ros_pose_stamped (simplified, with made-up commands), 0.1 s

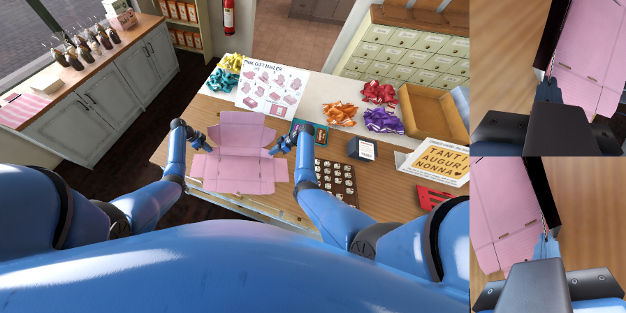R 562 -172 56, -7 57 -82, 96 -19 -21, 3. L 556 183 55, -5 -57 -82, -95 -21 21, 3. Base. Camera 93 5 828, 48 3 -87, 7 -100 0
right_pose: {position: {x: 0.5617, y: -0.1722, z: 0.0561}, orientation: {x: -0.756, y: -0.582, z: -0.155, w: 0.258}}
right_gripper: {position: 0.0029}
left_pose: {position: {x: 0.5563, y: 0.1832, z: 0.0546}, orientation: {x: 0.763, y: -0.573, z: 0.157, w: 0.255}}
left_gripper: {position: 0.0032}
base: {forward: 0.0000, left: 0.0000, turn_left: 0.000}

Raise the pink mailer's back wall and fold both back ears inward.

right_pose: {position: {x: 0.5655, y: -0.1772, z: 0.0502}, orientation: {x: -0.655, y: -0.706, z: -0.209, w: 0.171}}
right_gripper: {position: 0.0003}
left_pose: {position: {x: 0.5606, y: 0.1880, z: 0.0497}, orientation: {x: 0.661, y: -0.700, z: 0.211, w: 0.168}}
left_gripper: {position: 0.0000}
base: {forward: 0.0001, left: -0.0001, turn_left: 0.000}
